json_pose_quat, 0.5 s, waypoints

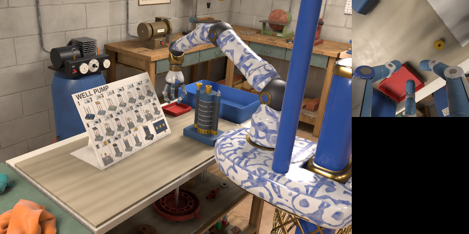R 645 -145 123, 0 3 -100, 95 32 1, 38, tips 0 -27 146, 24 14 146, -23 14 146. Base. Camera -424 1081 737, 60 -70 -40, -75 -66 4
{"arm": {"position": [0.645, -0.145, 0.123], "rotation": [0.011, -0.583, -0.813, -0.013], "gripper": 0.038, "thumb": [0.000, -0.027, 0.146], "index": [0.024, 0.014, 0.146], "middle": [-0.023, 0.014, 0.146]}, "base": [0.000, 0.000, 0.000]}

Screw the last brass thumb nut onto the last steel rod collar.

{"arm": {"position": [0.677, -0.073, 0.070], "rotation": [0.005, -0.305, -0.952, -0.018]}}
